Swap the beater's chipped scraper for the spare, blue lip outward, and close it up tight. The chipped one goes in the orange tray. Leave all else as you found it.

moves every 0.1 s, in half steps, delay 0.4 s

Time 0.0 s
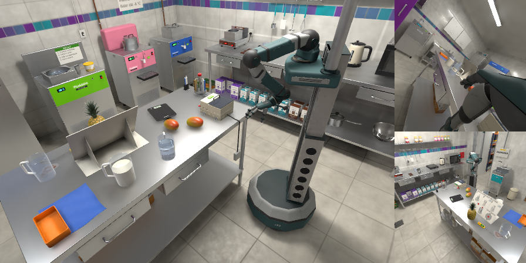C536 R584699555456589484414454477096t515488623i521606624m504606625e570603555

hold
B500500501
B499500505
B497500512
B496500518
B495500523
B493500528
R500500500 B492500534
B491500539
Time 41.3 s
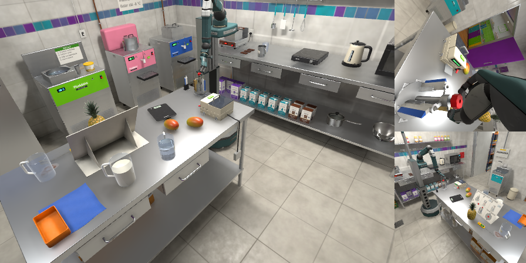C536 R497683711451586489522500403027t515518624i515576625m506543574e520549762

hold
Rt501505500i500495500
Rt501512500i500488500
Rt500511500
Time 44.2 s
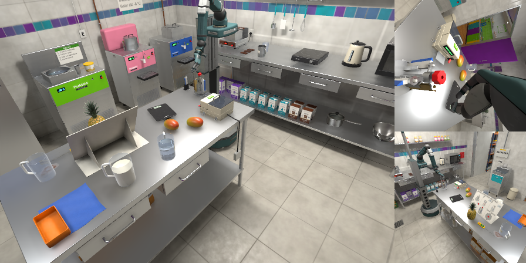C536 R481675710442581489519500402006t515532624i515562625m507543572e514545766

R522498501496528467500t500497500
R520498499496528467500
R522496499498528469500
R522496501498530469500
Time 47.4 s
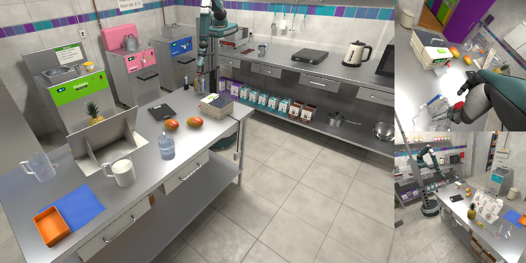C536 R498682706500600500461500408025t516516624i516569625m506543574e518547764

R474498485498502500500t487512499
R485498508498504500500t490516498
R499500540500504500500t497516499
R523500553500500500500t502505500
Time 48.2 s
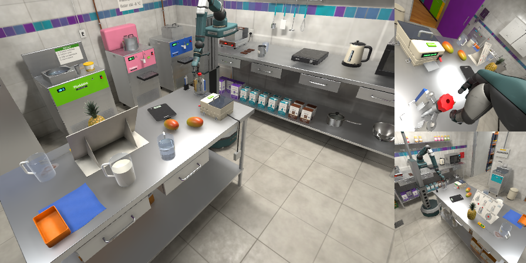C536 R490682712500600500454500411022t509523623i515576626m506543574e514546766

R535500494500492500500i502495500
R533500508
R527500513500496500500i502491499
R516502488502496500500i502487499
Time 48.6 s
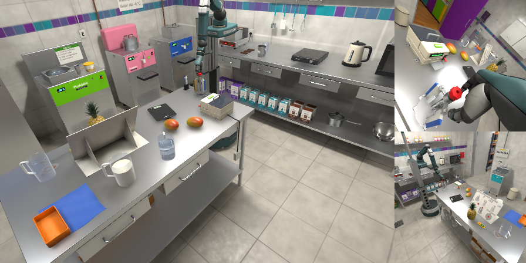C536 R496682715500600500458500409029t515518624i514580626m506543574e516545766

R505502458502496500500i501485499
R480500447500500500500i501489499
R459500457500504500500i499500500
R460500485500506500500i499504501
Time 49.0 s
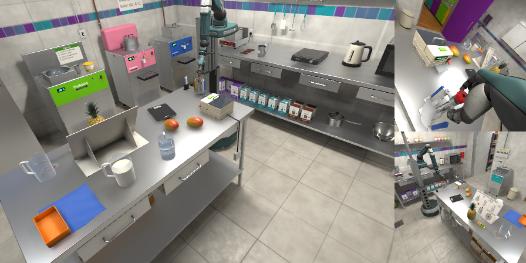C536 R501681715500600499461499408032t515517625i515586626m506543574e518544765

R471498508500506500500i499505501
R472498511500506500500t494505499
R469500502500504500500t490506499
R471500488498504502500t490508499i500501500
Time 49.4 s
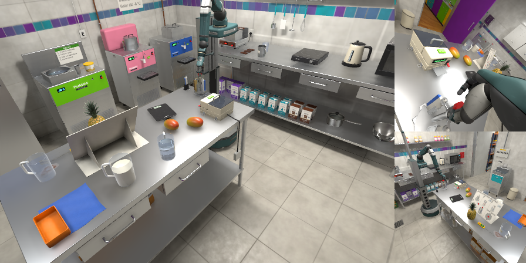C536 R498682706500600500461500408026t515516625i516571625m506543574e518547764

R476498483t491512499
R486498502498502502500t493516499
R499498526500502500500t499515499
R525500527500498500500t502507500
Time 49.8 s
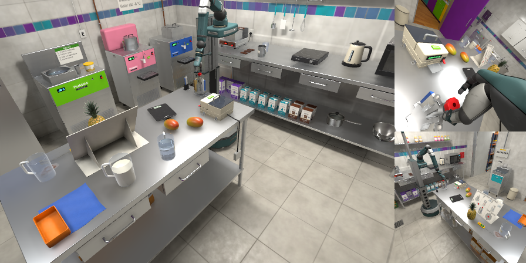C536 R492682708501600501457501410035t520509625i515575626m506543574e515547765

R543500513500492500500t504498501
R534500504t504495501
R514500500t503494501
hold
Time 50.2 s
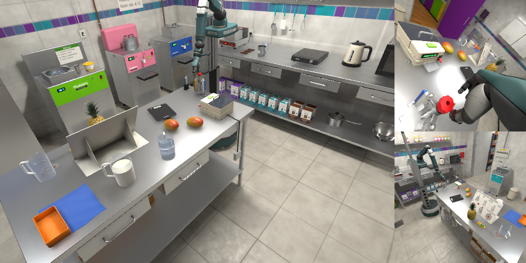C536 R489682709500600500455500411024t510521624i515576626m506543574e514547766

Rt501498500
R500500500500498502500
R502504498503488506500
R502506496506480513500
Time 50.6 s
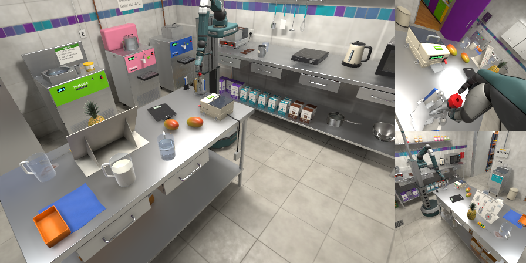C536 R495682711500600500458500409026t515518625i515576626m506543574e516546765

R502504496506474517500
R504502499506474519500
R506502501504474519500
R506500501504474519500
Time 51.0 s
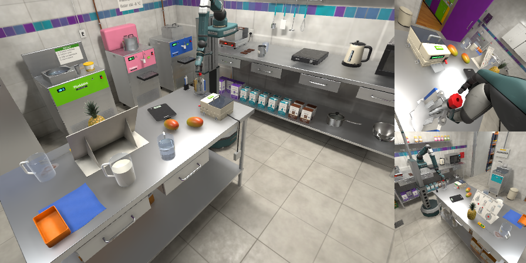C536 R496682711498600501461500408028t515517625i515576626m506543574e516546765

R504500501504474519500
R504500501501476520500
R504502502499476520500
R504502501499476520500
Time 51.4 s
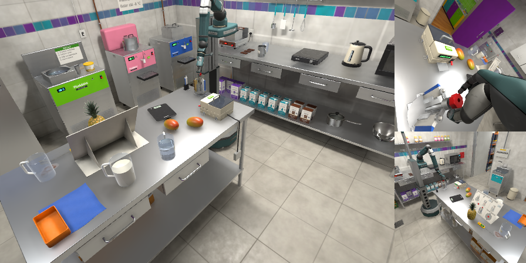C536 R496682710484599503480500402028t515517625i515576626m506543574e517547764

R504502501499476520500
R506502503499476522500
R506502503497476522500
R504502502495478524500
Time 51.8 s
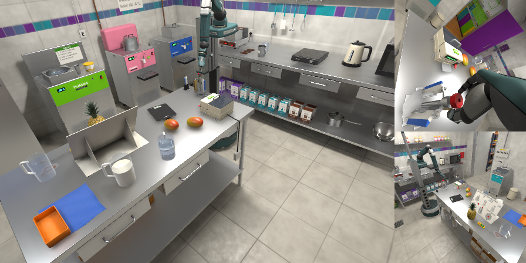C536 R496683711468595499501500400028t515517625i515576626m506543574e519547763

R503502504495480524500
R503502504493482521500
R502502502496488514500
hold
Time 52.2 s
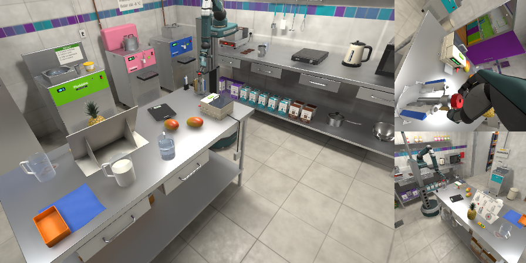C536 R496683711453588491519500402028t515517625i515576626m506543574e520549762

hold
hold
Rt500513500i500488500
Rt500505499i500495499
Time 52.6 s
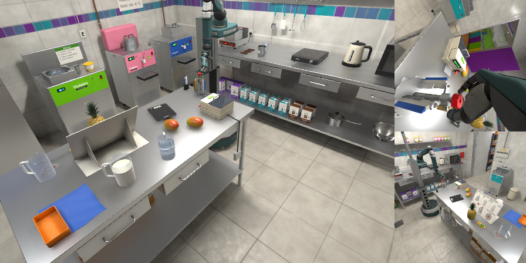C536 R497683711444581483529500404028t515517625i515576626m506543574e520551761

Rt500504500i500496500
Rt500501499i500498499
Rt500508499i500492499m500500499
Rt501514497i501486497m501500497
Rt501516496i502484496
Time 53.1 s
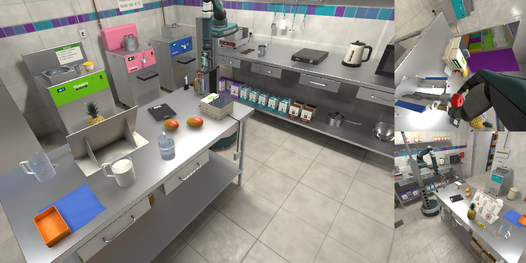C536 R497683711444581483529500404018t515524625i515570626m506543574e520551761

Rm500500497
Rm500500497
Rm500500497
Rm500500497
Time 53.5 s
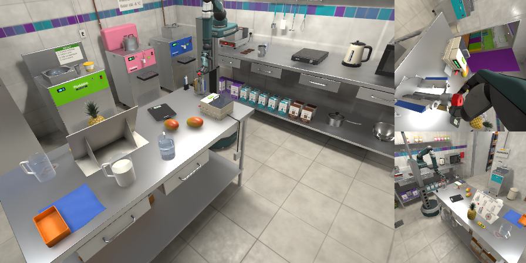C536 R496683711444581483529500404014t515526624i515566625m507543571e520551761

Rm500500497
hold
R500496500m500500497
R500488500
R500482500
R500476500m500501499
R500470500
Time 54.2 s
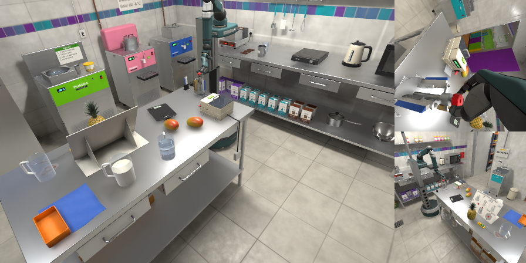C536 R496683711444581483529500404014t515526624i516566625m507543566e520551761

R502478502
R500488500500500500500t501515496m500501499
R498496500
hold
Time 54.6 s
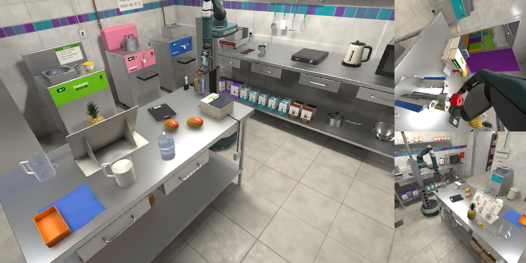C536 R496680711444581483529500404014t516526624i516566625m507543564e520548762

hold
hold
R488492498500502500500
R474486497500504500500
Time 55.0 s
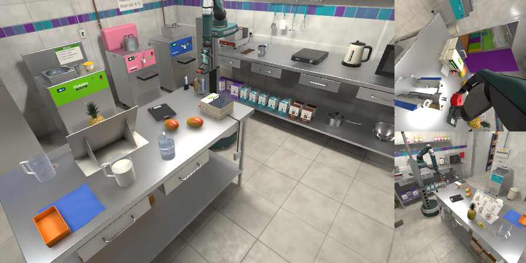C536 R496677711444581483529500404015t515526624i516566625m506545563e521545763

R452488498500510500500
R430494497500514500500
R412500495500516500500
R400500491500518500500
